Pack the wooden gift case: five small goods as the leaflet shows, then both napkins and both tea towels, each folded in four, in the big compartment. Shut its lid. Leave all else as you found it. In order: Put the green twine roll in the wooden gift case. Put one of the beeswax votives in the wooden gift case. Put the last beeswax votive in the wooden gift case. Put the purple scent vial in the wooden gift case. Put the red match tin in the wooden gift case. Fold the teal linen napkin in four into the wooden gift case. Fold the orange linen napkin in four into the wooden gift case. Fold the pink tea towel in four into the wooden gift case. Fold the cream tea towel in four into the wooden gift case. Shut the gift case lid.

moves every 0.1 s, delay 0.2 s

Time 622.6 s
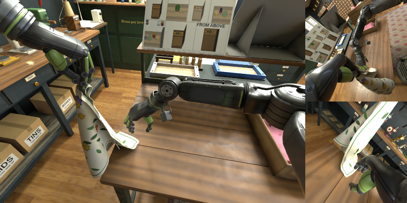C540 R492613340500600500400500500046t515516624i521577626m504578625r487578621l473580609e590552309 L461547321500600500410500456000t513446620i521452624m501446628r487453622l472451609e391525270 E500540

R483517498
R492509498
R499503499
hold
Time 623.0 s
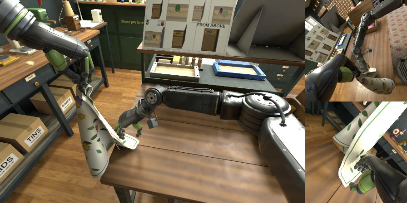C540 R482622339501600499400501493046t515516624i521577626m504578625r487578621l473580609e578560311 L461547321500600500410500456000t513446620i521452624m501446628r487453622l472451609e391525270 E500540

hold
hold
hold
hold
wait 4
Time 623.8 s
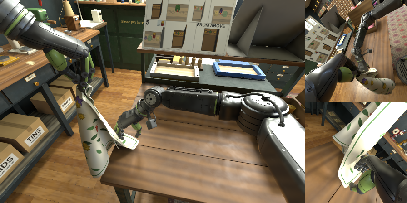C540 R482622339501600500400501494046t515516624i521577626m504578625r487578621l473580609e578560311 L461547321500600500410500456000t513446620i521452624m501445628r487453622l472451609e391525270 E500540

hold
hold
hold
hold
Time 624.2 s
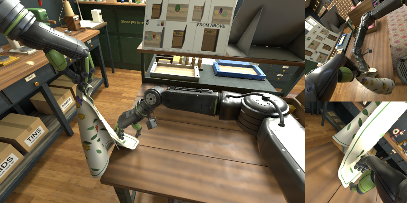C540 R482622339501600500400501494046t515516624i521577626m504578625r487578621l473580609e578560311 L461547321500600500410500456000t513446620i521452624m501445628r487453622l472451609e391525270 E500540

hold
hold
hold
hold
hold
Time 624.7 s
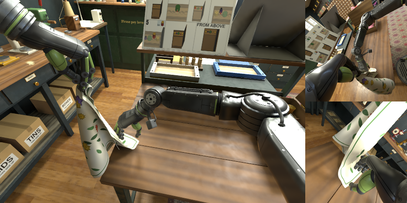C540 R482622339501600500400501494046t515516624i521577626m504578625r487578621l473580609e578560311 L461547321500600500410500456000t513446620i521452624m501445628r487453622l472451609e391525270 E500540

hold
hold
hold
hold
hold
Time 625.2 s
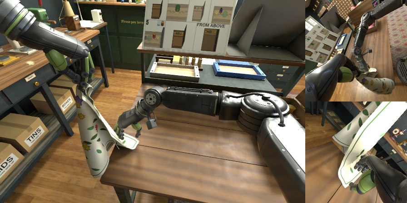C540 R482622339501600500400501494046t515516624i521577626m504578625r487578621l473580609e578560311 L461547321500600500410500456000t513446620i521452624m501445628r487453622l472451609e391525270 E500540

hold
hold
hold
hold
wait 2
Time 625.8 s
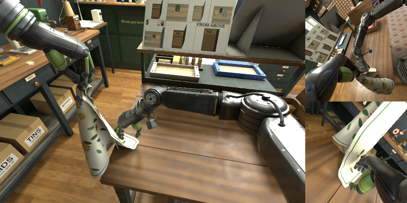C540 R482622339501600500400501494046t515516624i521577626m504578625r487578621l473580609e578560311 L461547321500600500410500456000t513446620i521452624m501445628r487453622l472451609e391525270 E500540

hold
hold
hold
hold
hold
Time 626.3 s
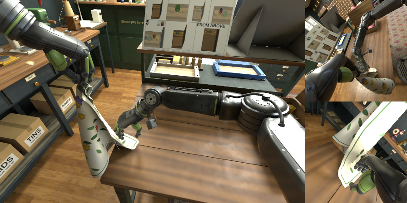C540 R482622339501600500400501494046t515516624i521577626m504578625r487578621l473580609e578560311 L461547321500600500410500456000t513446620i521452624m501445628r487453622l472451609e391525270 E500540

hold
hold
hold
hold
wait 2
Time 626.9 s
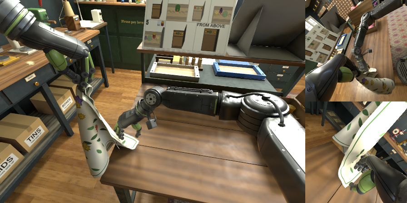C540 R482622339501600500400501494046t515516624i521577626m504578625r487578621l473580609e578560311 L461547321500600500410500456000t513446620i521452624m501445628r487453622l472451609e391525270 E500540

hold
hold
hold
hold
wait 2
